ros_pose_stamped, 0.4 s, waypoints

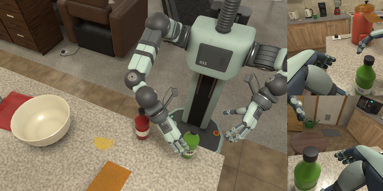R 558 -1 155, -34 35 -87, 73 68 -1, 81, tips 13 -10 103, 18 87 105, 4 89 105, -10 90 102. L 469 128 200, 18 -66 -73, -97 -26 0, 81, tips 13 11 103, 18 -87 105, 3 -90 105, -11 -90 102. Camera 948 43 825, -58 -28 -76, -43 90 0
right_pose: {position: {x: 0.5585, y: -0.0007, z: 0.1547}, orientation: {x: -0.387, y: -0.887, z: -0.098, w: 0.232}}
right_gripper: {position: 0.0806}
right_thumb: {thumb_x: 0.0127, thumb_y: -0.0104, thumb_z: 0.1030}
right_index: {index_x: 0.0179, index_y: 0.0872, index_z: 0.1049}
right_middle: {middle_x: 0.0036, middle_y: 0.0895, middle_z: 0.1054}
right_ring: {ring_x: -0.0105, ring_y: 0.0898, ring_z: 0.1019}
left_pose: {position: {x: 0.4688, y: 0.1283, z: 0.1995}, orientation: {x: 0.737, y: -0.566, z: 0.295, w: 0.223}}
left_gripper: {position: 0.0806}
left_thumb: {thumb_x: 0.0129, thumb_y: 0.0106, thumb_z: 0.1032}
left_index: {index_x: 0.0180, index_y: -0.0874, index_z: 0.1048}
left_middle: {middle_x: 0.0032, middle_y: -0.0896, middle_z: 0.1054}
left_ring: {ring_x: -0.0109, ring_y: -0.0900, ring_z: 0.1020}

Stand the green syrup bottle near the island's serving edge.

right_pose: {position: {x: 0.5822, y: -0.0369, z: 0.1726}, orientation: {x: -0.415, y: -0.879, z: -0.099, w: 0.215}}
right_gripper: {position: 0.0805}
right_thumb: {thumb_x: 0.0127, thumb_y: -0.0106, thumb_z: 0.1028}
right_index: {index_x: 0.0180, index_y: 0.0890, index_z: 0.1042}
right_middle: {middle_x: 0.0037, middle_y: 0.0895, middle_z: 0.1053}
right_ring: {ring_x: -0.0104, ring_y: 0.0899, ring_z: 0.1019}
left_pose: {position: {x: 0.4690, y: 0.1278, z: 0.1994}, orientation: {x: 0.733, y: -0.571, z: 0.294, w: 0.224}}
left_gripper: {position: 0.0799}
left_thumb: {thumb_x: 0.0127, thumb_y: 0.0101, thumb_z: 0.1036}
left_index: {index_x: 0.0180, index_y: -0.0893, index_z: 0.1047}
left_middle: {middle_x: 0.0032, middle_y: -0.0896, middle_z: 0.1053}
left_ring: {ring_x: -0.0108, ring_y: -0.0893, ring_z: 0.1020}
